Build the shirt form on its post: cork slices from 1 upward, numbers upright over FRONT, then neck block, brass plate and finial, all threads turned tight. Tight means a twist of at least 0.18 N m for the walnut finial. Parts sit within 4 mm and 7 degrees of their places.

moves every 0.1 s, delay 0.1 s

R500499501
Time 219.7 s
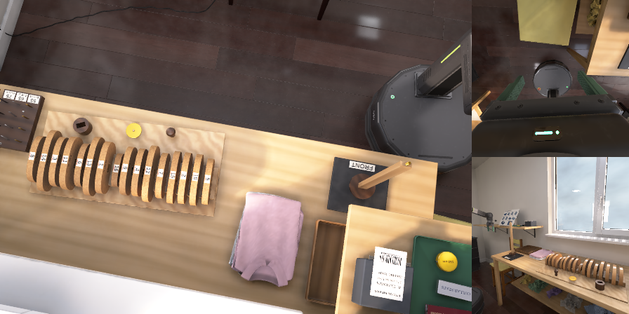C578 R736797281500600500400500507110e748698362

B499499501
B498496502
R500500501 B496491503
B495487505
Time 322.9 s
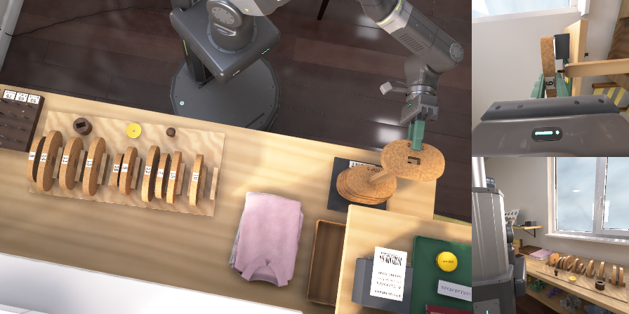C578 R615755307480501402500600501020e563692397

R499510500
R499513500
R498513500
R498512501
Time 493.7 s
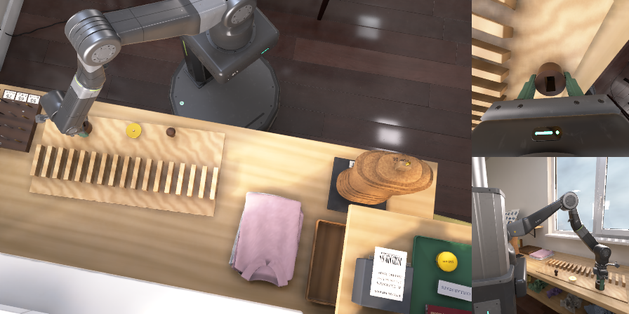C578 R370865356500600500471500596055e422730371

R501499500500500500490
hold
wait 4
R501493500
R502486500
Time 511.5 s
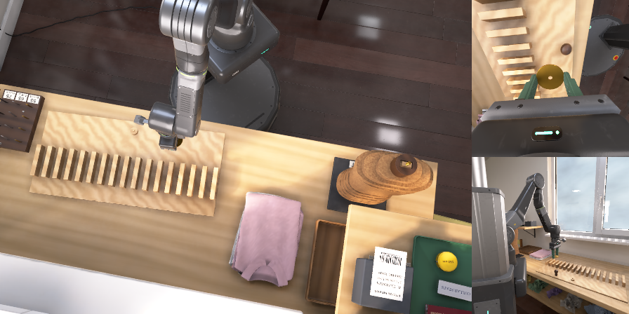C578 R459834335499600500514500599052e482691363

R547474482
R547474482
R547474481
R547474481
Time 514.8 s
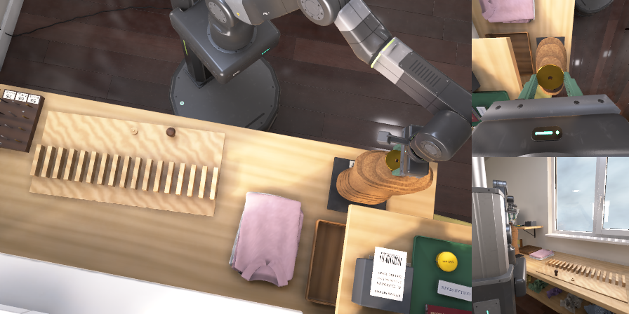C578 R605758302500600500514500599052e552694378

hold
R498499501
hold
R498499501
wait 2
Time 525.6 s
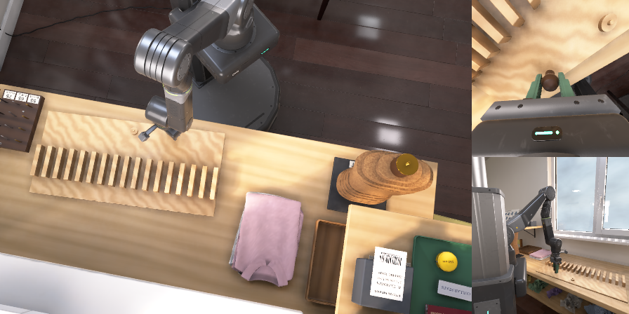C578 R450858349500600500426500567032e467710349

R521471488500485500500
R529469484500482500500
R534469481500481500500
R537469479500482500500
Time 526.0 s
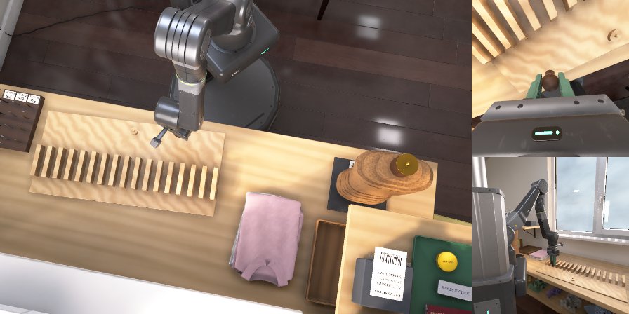C578 R460846344500600501412500548032e479699355

R538469479500482499500
R539469479500481499500
R540469479500482499500
R540470479500482500500
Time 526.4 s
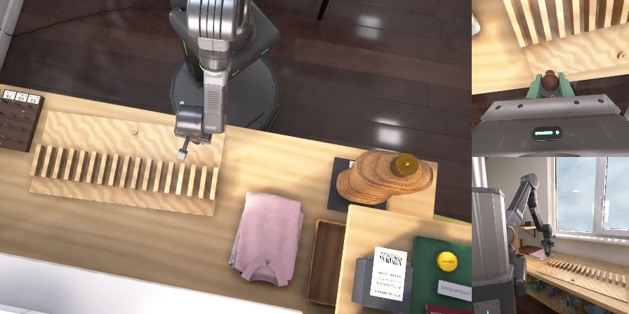C578 R478831333500600501402500519032e498687366

R540470480499482500500
R541470481500482499500
R541469481500482499500
R541469481500482499500
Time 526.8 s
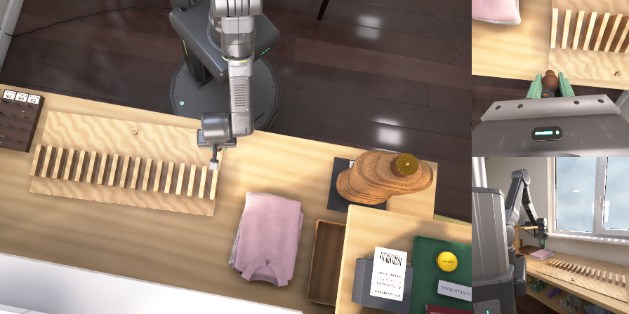C578 R494819325500600501400500495032e506683372

R541469482500482499500
R541469483500482500500
R541469484500482500500
R542470485500482499500
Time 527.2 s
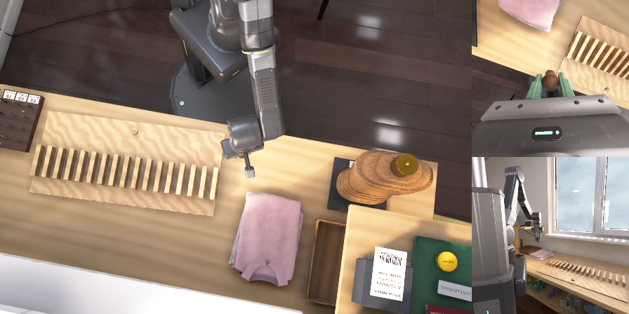C578 R514804316499600501406500465032e514679381

R542470485500482499500
R542469486500482500500
R543469487500482500500
R543470488500482499500
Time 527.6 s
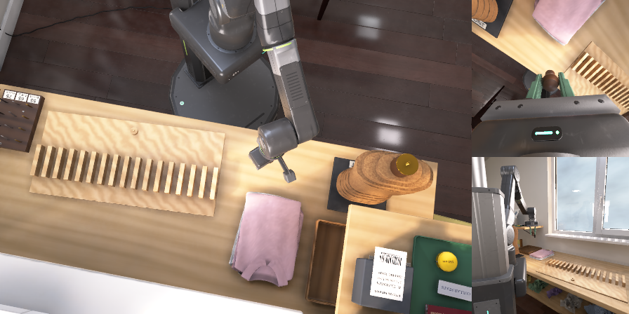C578 R530793311499600501418500443032e519679384

R543471488500482499500
R544470489500481499500
R545470491500481500500
R545471492499482500500
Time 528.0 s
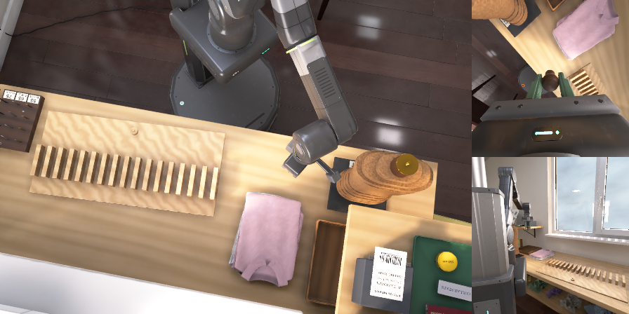C578 R549780305500600501437501423032e524680384

R545472493499482499500
R546473494500481499500
R546473495500481500500
R547475495500482500500
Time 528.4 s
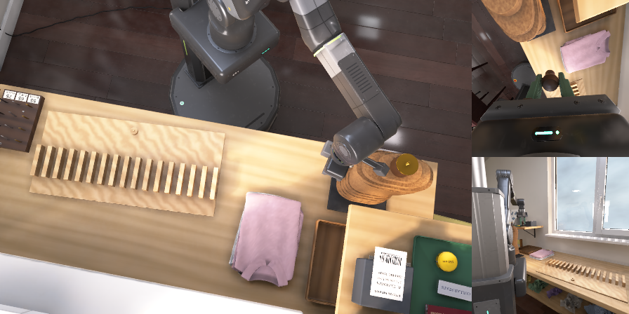C578 R569768302500600500461500408032e532682383

R547475496500482499500
R547477498500481499500
R547479499500481499500
R546482500500481500500
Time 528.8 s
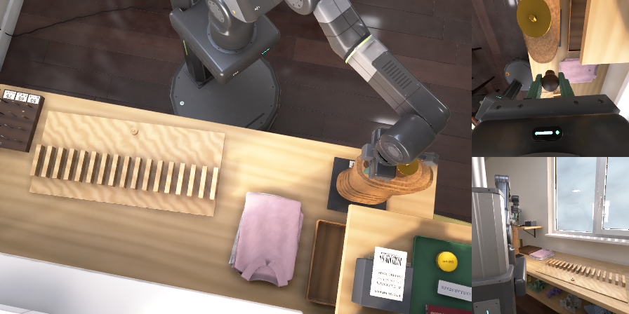C578 R590757300500600500488500401032e542687380

R545485500500482500500
R541490501500484499500
R534496502500487499500
R522502502500493500500
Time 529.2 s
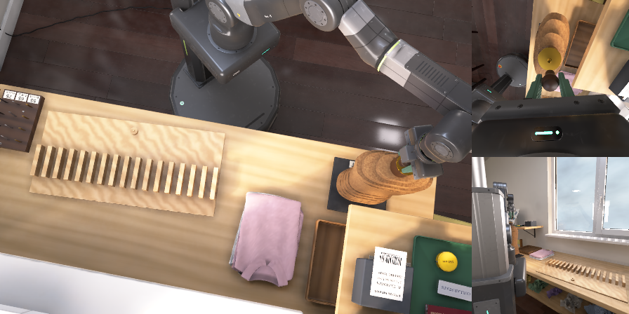C578 R609752300500600501514501401032e554696376

R511507502
hold
R499501501500500499500
hold
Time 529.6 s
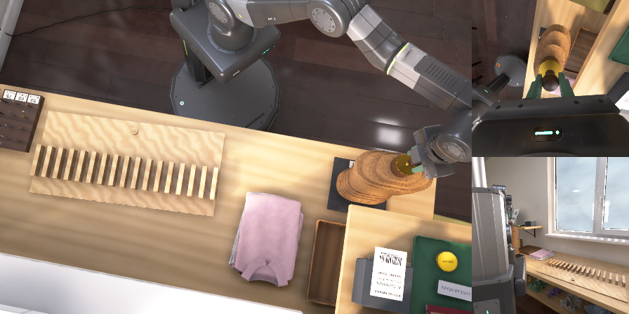C578 R614754301500600501518501402032e558700374

hold
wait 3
R498499501
hold
hold
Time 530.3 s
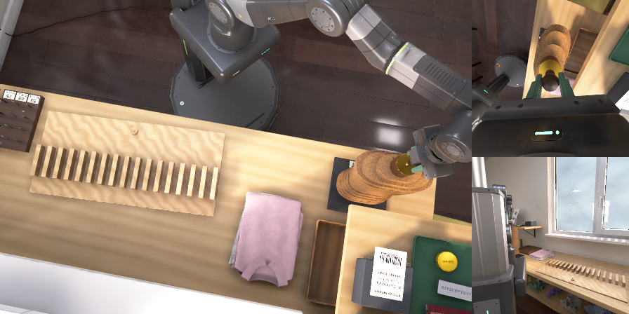C578 R614754300500600501518501402032e558700375

hold
R498502501
R498504502
R499504502
R499503501
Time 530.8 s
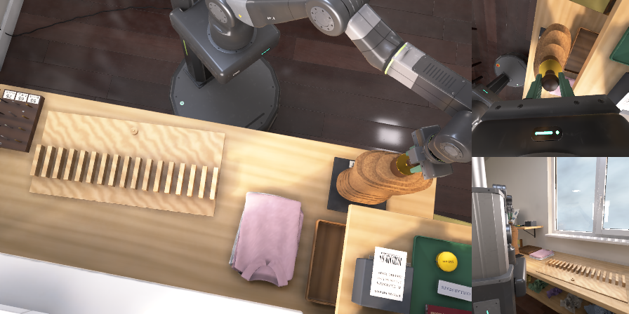C578 R613755301500600501518501402032e558699375

R499504500
R499505500
R499505501
R499505501
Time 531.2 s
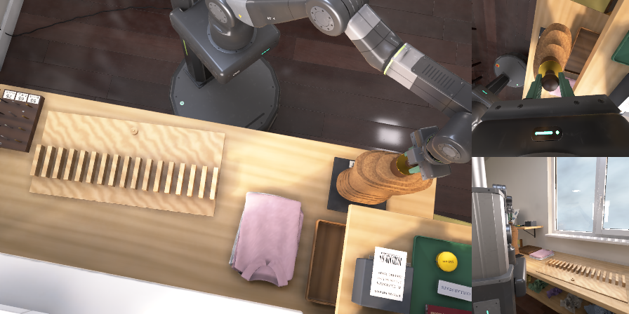C578 R613757301500600501518501402032e558700375

hold
R499502501
hold
hold
R499502501500521500500
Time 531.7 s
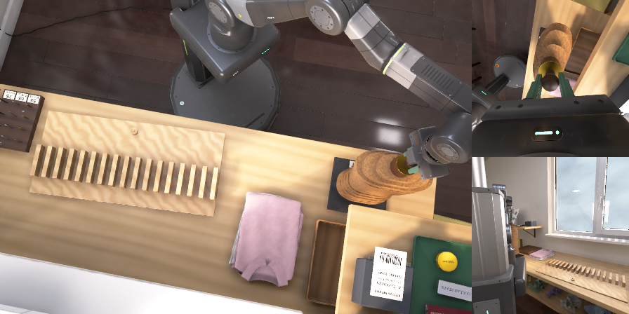C578 R613758301500600500518500402032e558699375

R499502501500542500500
R499502501500551500500
R499502500500552500500
R499502500500552500500
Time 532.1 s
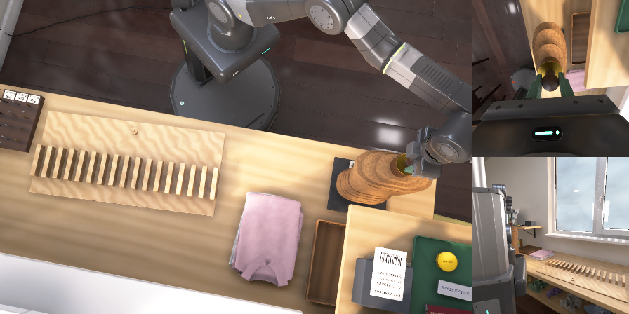C578 R613758301500600500460500408032e558699375

R499502500500552500500
R499502500500552500500
R499502500500552500500
R499502500500552500500
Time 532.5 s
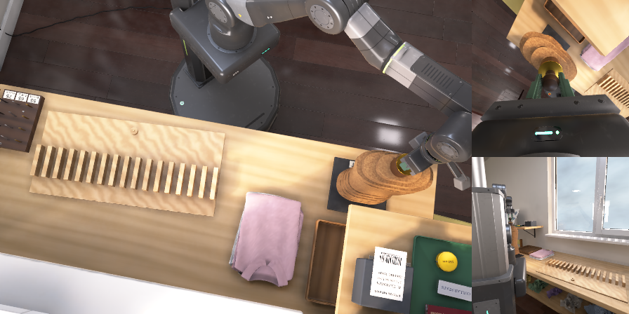C578 R613758301500600500412500453032e558699375

R498502500501552500500
R498502500501552500500
R498502499500552500500
R498502500500552500500
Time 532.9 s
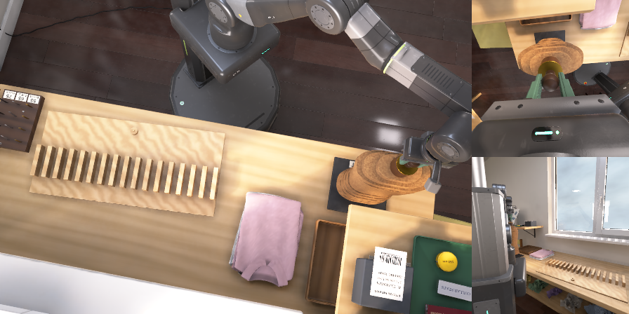C578 R614758301500600500404500528032e558699375

R497501500500552500500
R497501500501552500500
R497501500501552500500
R497501500500552500500
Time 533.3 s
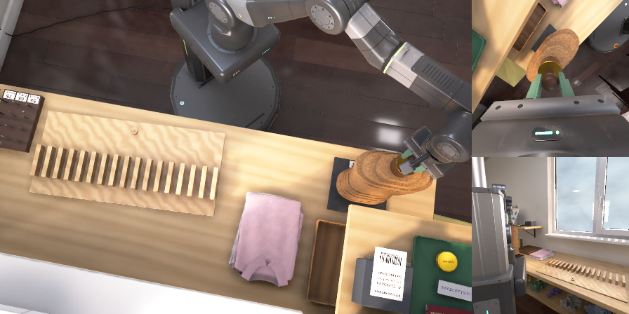C578 R614758301501600500450500587032e558699375

R497501500501552501500
R497501501501552501500
R497501501500548500500
R497501501500531500500
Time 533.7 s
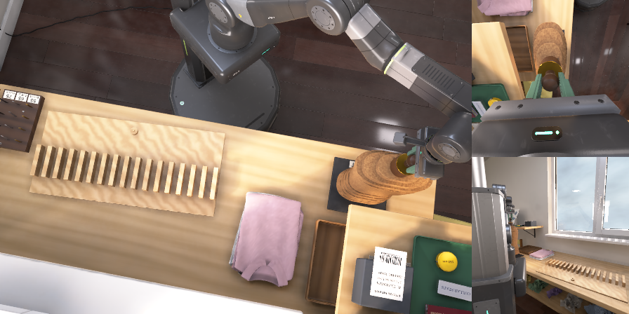C578 R614758301500600500525500597032e558699375

hold
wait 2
R497501501501500500510
R497501501501500500509
hold
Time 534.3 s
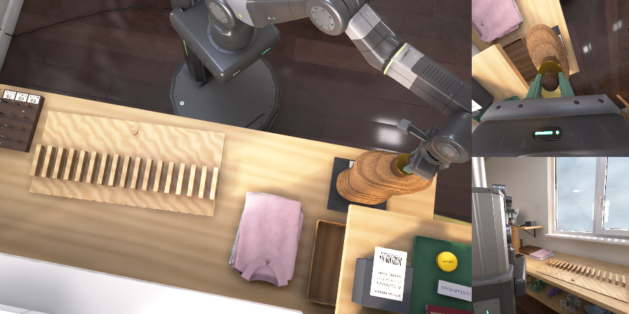C578 R614758301500600500550500587032e558699375

hold
hold
hold
R499499501500489500500
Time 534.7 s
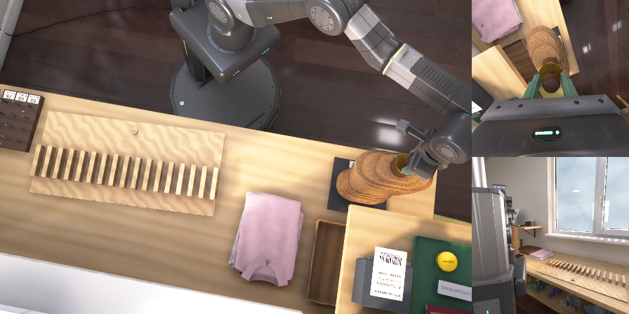C578 R613759301500600500550499587041e558699375

R499500501500467500500
R499499501500452500500
R499499501500448500500
R499499501500447499500
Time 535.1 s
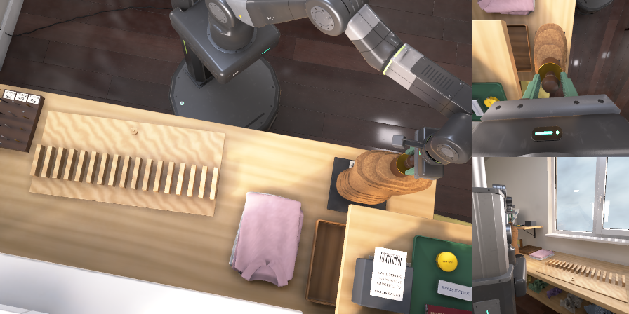C578 R613759301500600501501499600041e558700375

R499500501500447499500
R499499501500447500500
R499499501499447500500
R499499501500447500500
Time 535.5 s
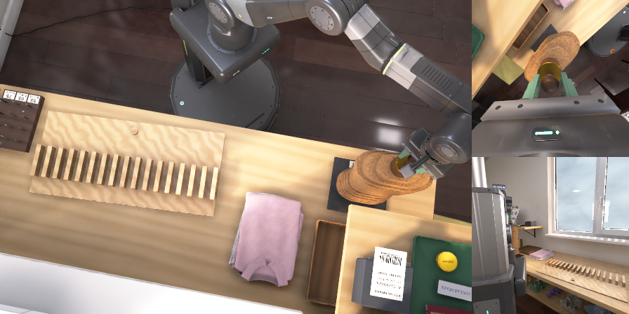C578 R613759301500600500429500570041e558699375

R499499501500447500500
R499500500500447500500
R499500500500447500500
R499499501500447500500
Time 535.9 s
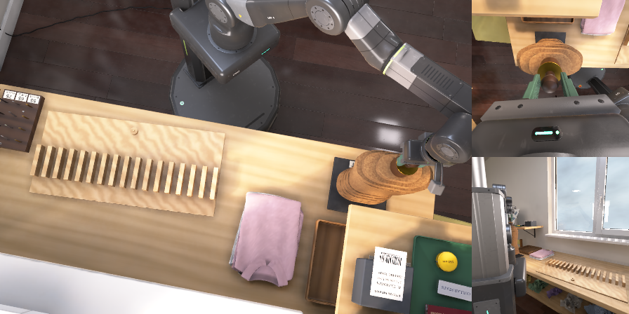C578 R613759301500600500400500498041e558699375

R499499501500447499500
R499499501500447499500
R499499501500447500500
R499499501500447500500
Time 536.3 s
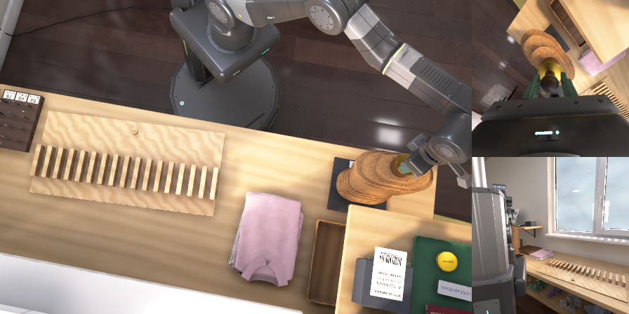C578 R613759301501600500431501427041e558699375

R499499501500447500500
R499499500499447500500
R499499501499447500500
R499500501500447500500
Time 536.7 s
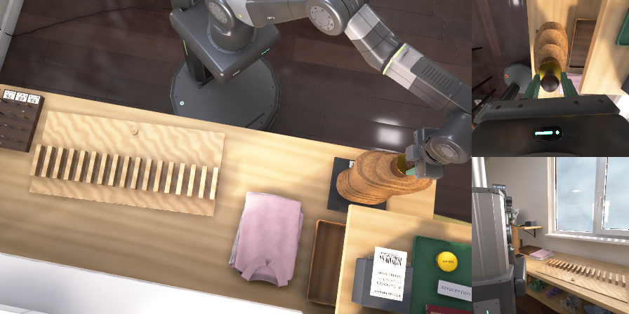C578 R613759301500600500504500400041e558699375

R499499501500447500500
R499499500500447500500
R499499501500446500500
R499500501500447499500
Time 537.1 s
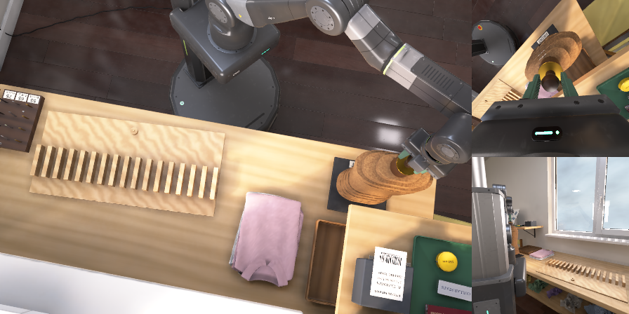C578 R613759301500600500575500433041e558699375

R499500501500447499500
R499499501500447500500
R499499501499447500500
R499499501500459500500
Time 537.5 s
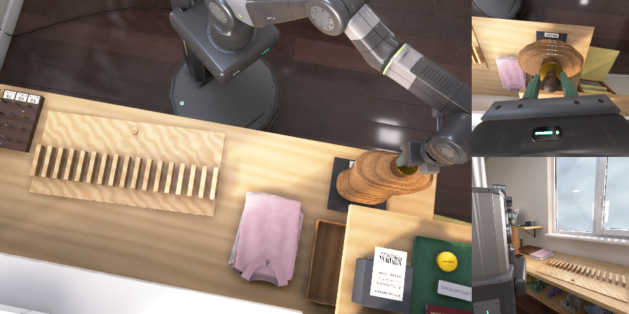C578 R613759301500600501600500507041e558699375

R499499501500480500500
hold
hold
R499499501500500499460
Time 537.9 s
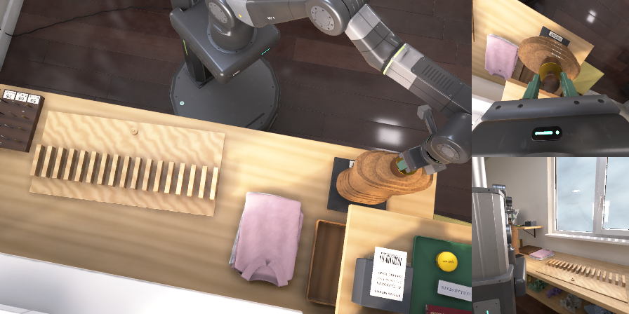C578 R613759301500600500594500534041e558699375

hold
hold
hold
hold
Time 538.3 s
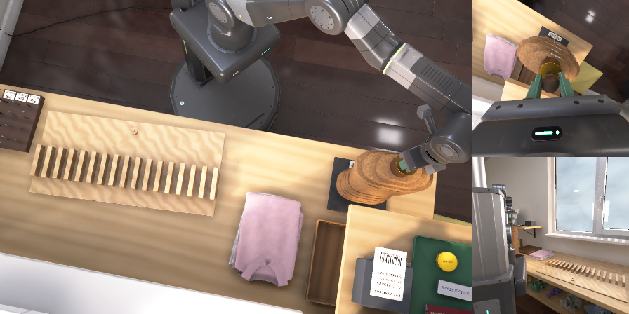C578 R614759301501600500594499534032e558699375

hold
R498499500500512501500
R498499500500533501500
R498499500500548501500
R498499500500553501500
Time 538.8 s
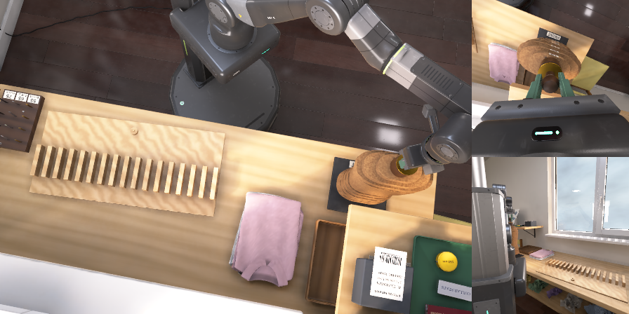C578 R614759301501600501599499513032e558699375

R498499500500554501500
R498499500500554501500
R498499500500554501500
R498499501501554501500
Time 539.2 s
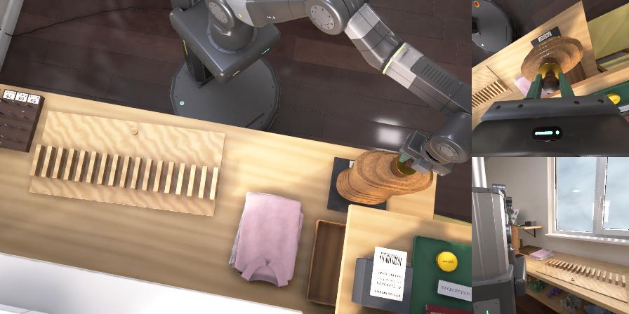C578 R614759301501600500579499438032e558699375

R498499501501554500500
R497499501501553500500
R497499501501553500500
R497498501501554500500
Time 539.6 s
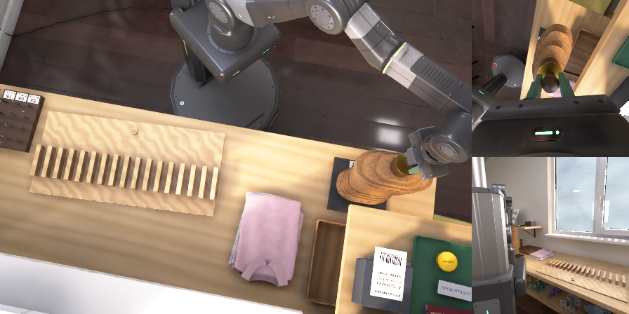C578 R614759301501600500501500400032e557699375

R498498501501554500500
R498498501501554500500
R498498501501554500500
R498498501501553500500
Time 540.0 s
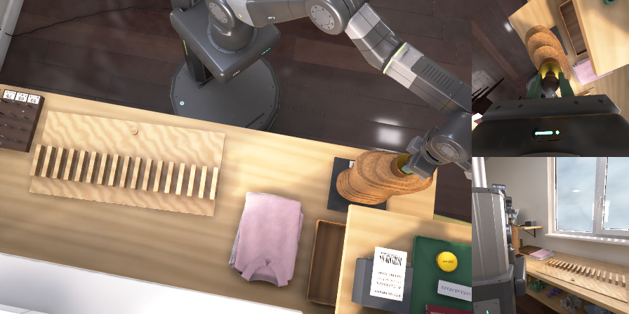C578 R614759301500600499436500423032e558699375

R498498501501553499500
R498498501500553499500
R498498501500553499500
R498498501500553499500
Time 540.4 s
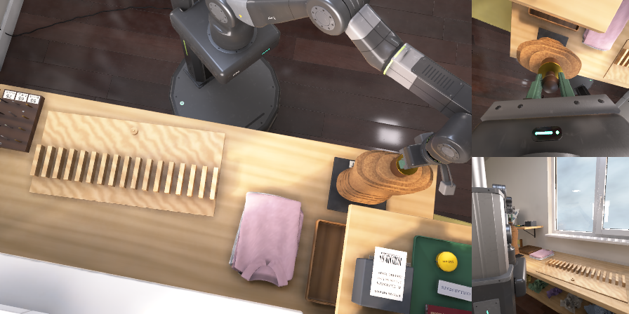C578 R614759301500600500400500492032e558699375

R498498501500554500500
R498498501500554500500
R498498501500553500500
R498498501500553500500
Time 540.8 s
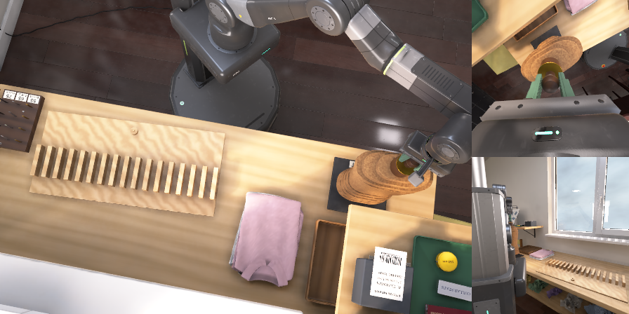C578 R614759301500600500425500566032e558699375

R498498501500553500500
R498498501500553500500
R498498501500553500500
R498498501500553500500
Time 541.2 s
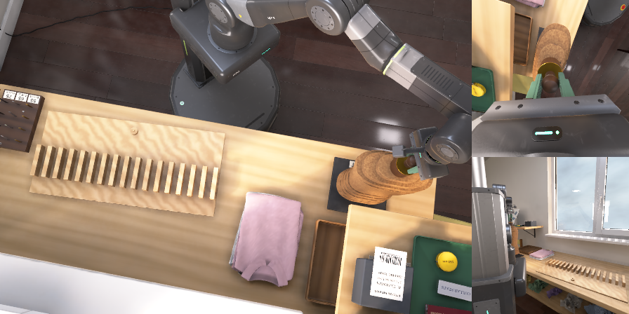C578 R614759301500600500495500600032e558699375

R498498500500541500500
R498498500500520500500
hold
hold
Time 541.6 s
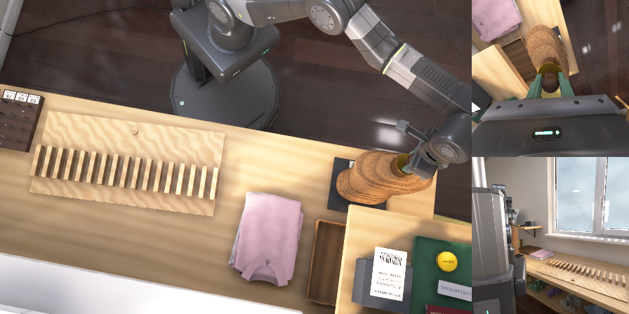C578 R614759301500600500550499587032e558699375

R498498500500500500510
R498498500500500500509
hold
hold
hold
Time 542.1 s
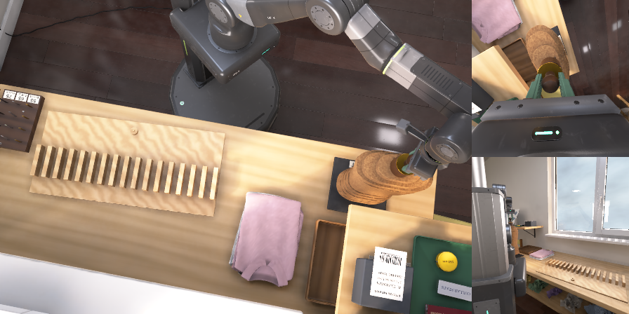C578 R613759301500600500550499586038e558699375

R499499501
R500499501500496500500
R500499501500478500500
R499500501500458500500
